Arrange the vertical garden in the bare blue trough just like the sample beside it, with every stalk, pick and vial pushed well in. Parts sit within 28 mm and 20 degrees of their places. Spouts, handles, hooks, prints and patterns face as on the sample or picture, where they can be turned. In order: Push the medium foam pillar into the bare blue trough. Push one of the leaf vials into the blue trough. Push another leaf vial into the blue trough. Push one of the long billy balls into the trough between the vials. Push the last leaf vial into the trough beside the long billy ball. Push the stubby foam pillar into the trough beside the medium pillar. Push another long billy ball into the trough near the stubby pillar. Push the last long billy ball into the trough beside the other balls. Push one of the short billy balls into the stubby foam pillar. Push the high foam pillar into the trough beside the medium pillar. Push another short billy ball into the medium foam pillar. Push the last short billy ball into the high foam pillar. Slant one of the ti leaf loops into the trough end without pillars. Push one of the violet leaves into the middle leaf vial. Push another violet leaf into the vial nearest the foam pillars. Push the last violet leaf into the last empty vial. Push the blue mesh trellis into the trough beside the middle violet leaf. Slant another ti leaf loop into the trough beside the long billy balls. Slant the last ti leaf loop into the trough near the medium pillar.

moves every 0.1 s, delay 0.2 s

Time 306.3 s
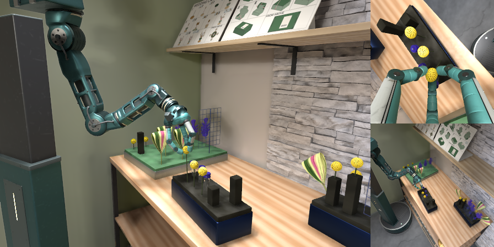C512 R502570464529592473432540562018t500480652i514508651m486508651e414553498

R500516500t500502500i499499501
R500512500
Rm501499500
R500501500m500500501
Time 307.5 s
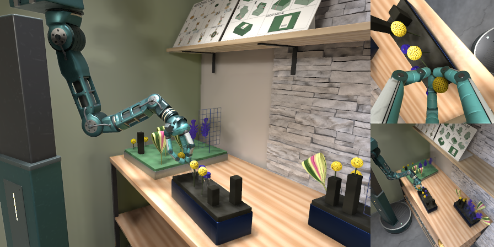C512 R502578464529592473432539562006t500488651i510506651m491505652e412554498

Rt500505500
Rt500506499
Rt500503498i496498498m504498498
Rt500506496i490494495m510494495
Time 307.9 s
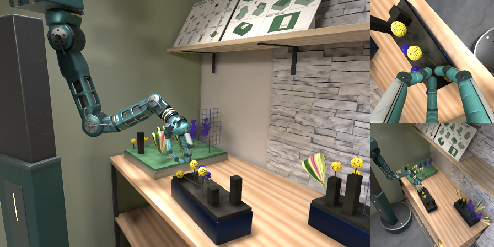C512 R502578464529592473432539562008t500492653i513508652m488507652e412554498

Rt500501501i497498501m503498501
hold
Ri498499501m503498501
Ri496497500m505497500
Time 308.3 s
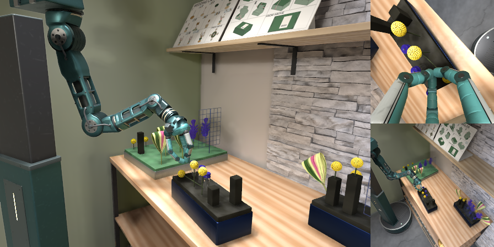C512 R502578464529592473432539562002t500495652i510506652m491505652e412554498

Ri495497499m506497499
Ri495497499
Ri499499499m503498498
R500499500t500494499i505503499m496502498
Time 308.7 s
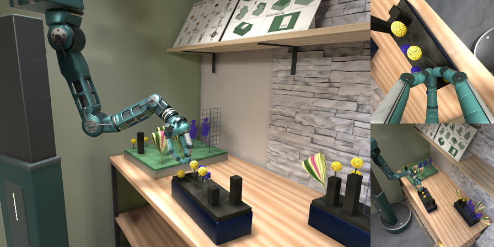C512 R502578464529592473432539562000t500494654i508505653m492505654e412554498

R500498500t500483500i513508500m487508499
R500497500t500478500i517510500m483510499
R500494500t500483499m485508500
R500488500
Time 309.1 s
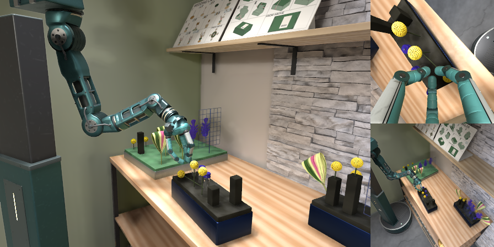C512 R502577464529592473432539562026t500478654i519511653m482510653e412554498

R499486501499500499500i503502499
R495494505497499497500t500499500
R493504508494499493500
R494510507491499489500
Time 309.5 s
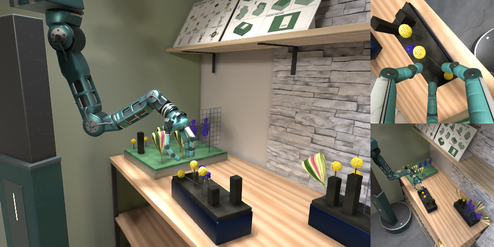C512 R501573465531591472433542561044t500470652i526515652m474515653e411554498

R497510506489498486500
R500507505488498485500
R500503505488498485500
R500501505488498485500
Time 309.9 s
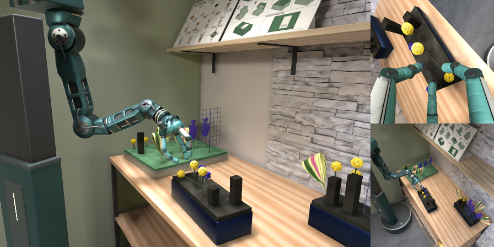C512 R500576467547579460441562552044t500470652i526515652m474515653e399557501

R498501506488498486500
R495502509488498486500
R493502511488498486500
R492505512490498488500
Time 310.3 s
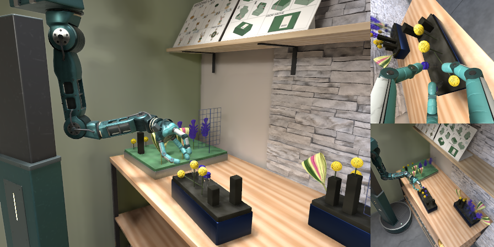C512 R500577470563559449454580538044t500470652i526515652m474515653e390557501

R492508510492498490500
R495510507495499493500
R497509504
R499505502499500499500
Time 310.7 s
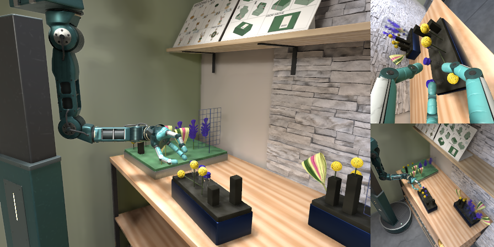C512 R497579474571543445466590526044t500470652i526515652m474515653e386557500

hold
hold
R501504499t500501500m501499500
R501509499t500502500i498499500m504498499
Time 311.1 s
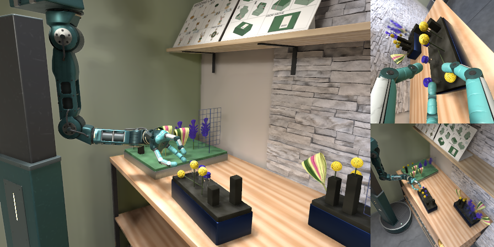C512 R497581475572542445467591525044t500470652i526515652m474515653e386557500

R501513500t500506498i493496498m509495497
R501513500t500501500i498499500m502499500
R501513500i501501501m497502501
R501514500
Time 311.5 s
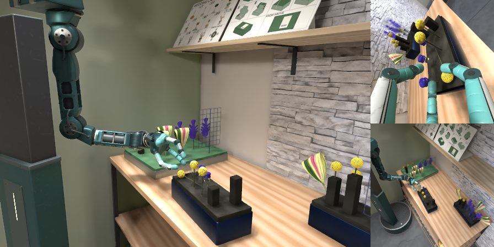C512 R497585475572542445466591525034t500474651i522513651m479512651e388557501

R500514500
R500514500t500499500
R500513500
R500511500
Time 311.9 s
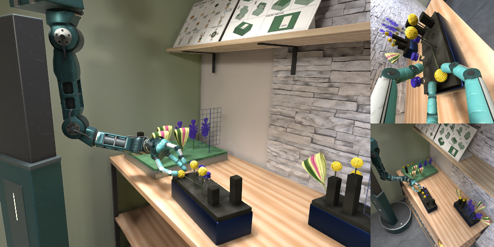C512 R497591475572542445467591525041t500472652i525514653m475514652e390557501

R500507500
hold
hold
Rt500502500i498499500m502499500
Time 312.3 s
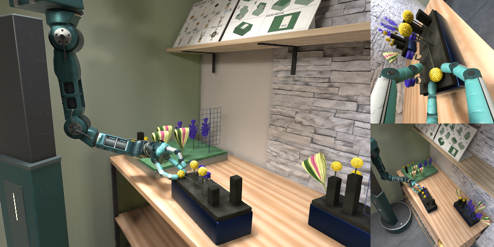C512 R497593474572541444467591525041t500471652i525514653m475514652e392557501

Rt500508500i493496500m507496500
Rt500504500i498499500m502499500
Rt500504499i493496498m506497498
Rt500508497i488493495m511494495
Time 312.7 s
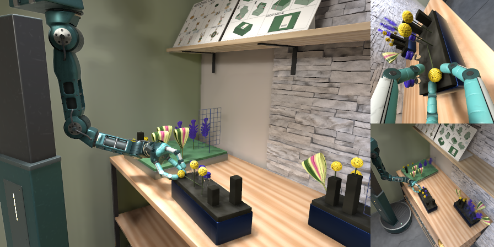C512 R497594474572542444467591525031t500477652i521512653m479512652e391557501

Rt500511496i484491493m515491493
Rt500509496
hold
R499499500t500504498
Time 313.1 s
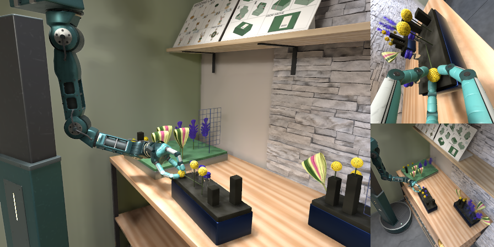C512 R498594475572542445466591526022t500484649i518510651m482510651e391557501

R499495501
R499490502
R498487502
R498485502
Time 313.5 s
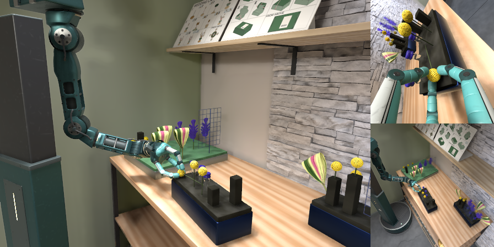C512 R497592475572542445466591526020t500484649i517510651m483510651e390557501

R498486502
R498486502
R498486502
R498486502
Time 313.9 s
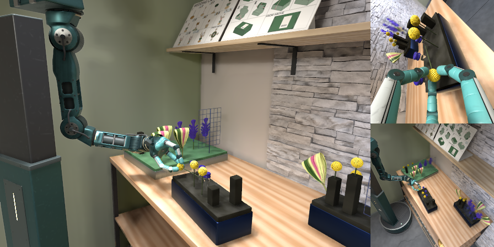C512 R496586476572542445466591526020t500484649i516509651m483510651e387557501

R498487502
R498488502
R499492502
hold
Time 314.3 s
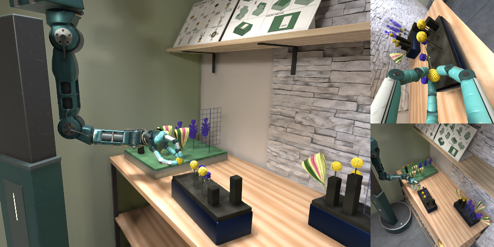C512 R495581477572542445466591526019t500484649i516509651m484509651e385557500

hold
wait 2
R500493500i489493494
R500484499i489493494
R500473498501500500500i489493494
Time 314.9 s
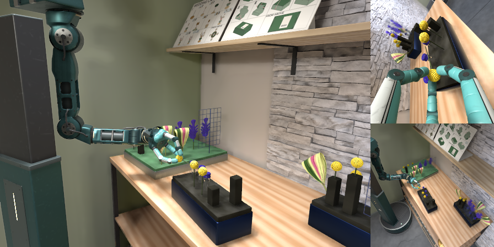C512 R495580477572542445466591526019t500484649i516509651m484509651e385557500

R500465496503501500500i489493494
R499459491508504502500i489493494
R498459485513507504500i489493494
R498465483516509504500i489493494
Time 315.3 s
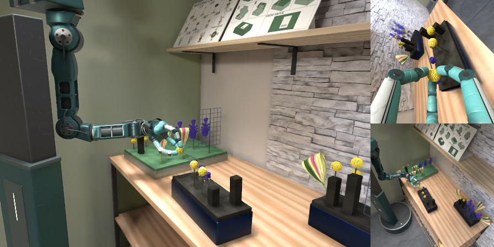C512 R495568475571544445466590529019t500484649i516509651m484509651e384557500

R498472483516509504500i489493494
R498479483516509505500i489493494
R499483484517509505500i490493494
R499486486517509505500i490493494
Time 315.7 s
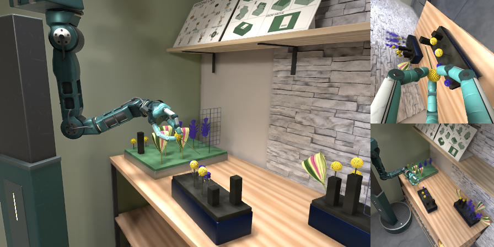C512 R494554468561560449467578552019t500484649i516509651m484509651e393557501

R500488487517508505500i490493495m510493495
R500490488516509505500i490493495m510493495
R500490490516509505500i490493495m510493495
R500490492516509504500i490492494m510493494
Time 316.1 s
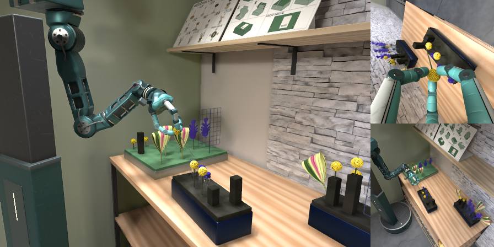C512 R493549463551576459470560574019t500484649i516509651m484509651e408555500

R501490493517509504500i490492494m510493494
R501489495517509505500i490492494m510493494
R501487496517509505500i490492494m510493495
R501486498517509505500i490492494m510493495
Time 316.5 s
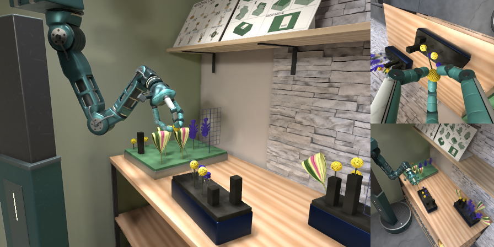C512 R493545460541587473477538590019t500484649i516509651m484509650e423550496

R502483498516509505500i490492494m510493495
R508477495513508502500i490492495m510493495
R516470490510506499500i490492495m510493495
R525466483508505496500i490492494m510492494
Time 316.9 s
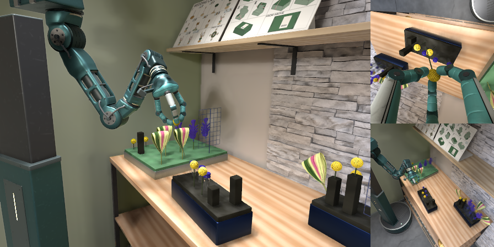C512 R494539459533594490488515598019t500484649i516509651m484509651e438541489

R530468479507505495500i490492494m510492495
R527492484510505497500i490492494m510492495
R520519494515505500500i490492494m510492494
R509539506517506502500i490492494m510492494
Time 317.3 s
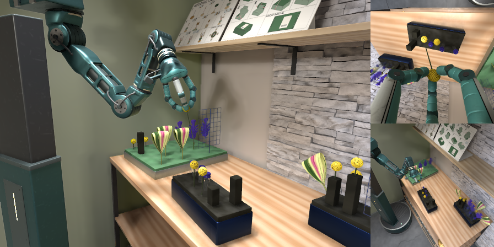C512 R505526452538593499496503600019t500484649i516509651m484509651e449529481

R500548515515506504500i490492494m510492494
R492551519513505505500i490492494m509492494
R488550518511504506500i490491494m509492494
R486544514509503507500i490491494m509492494
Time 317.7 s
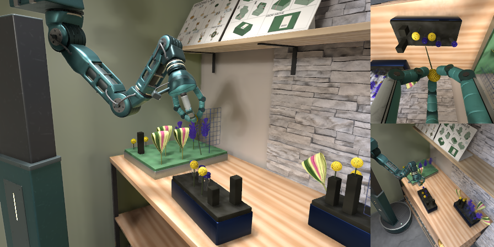C512 R508543456534593517504480598019t500484649i516509651m484509651e444534480

R486537511507503508500i490491494m509492495
R489527507504502506500i491491494m509492495
R492518505503501504500i491491494m509492495
R496509503i491491494m509492495
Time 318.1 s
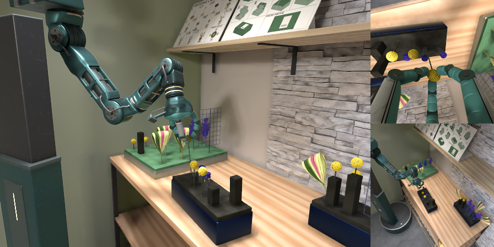C512 R502561462526593527512469594019t500484649i516509651m484509650e438539482

R498503501i491491495m509492495
R500500500500500501500i491491495m509492495
Ri491491495m509492495
Ri491491494m509492495
